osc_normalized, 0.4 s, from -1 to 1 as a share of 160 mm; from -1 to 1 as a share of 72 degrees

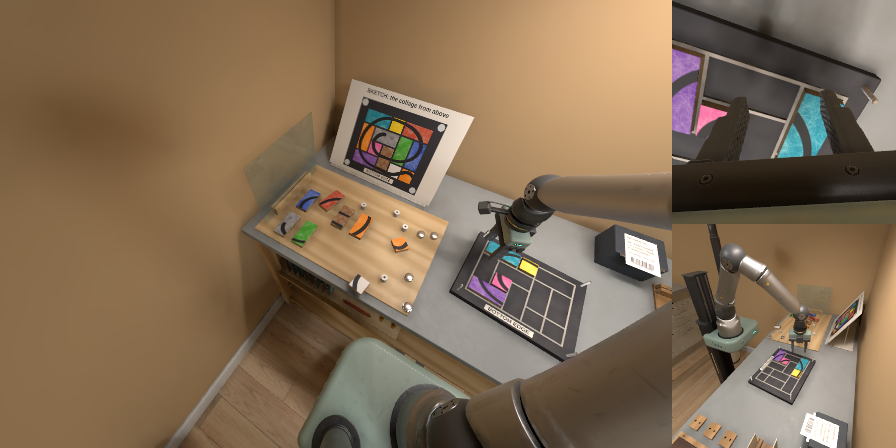R 516 -1 82, 0 0 -100, 95 32 0, 56. Base. Camera -6 188 690, 49 30 -82, 53 -85 0

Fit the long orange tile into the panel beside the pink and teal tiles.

[-0.186, 0.659, -0.001, 0.005, 0.002, 0.290, -0.02, 0.000, 0.000, 0.000]
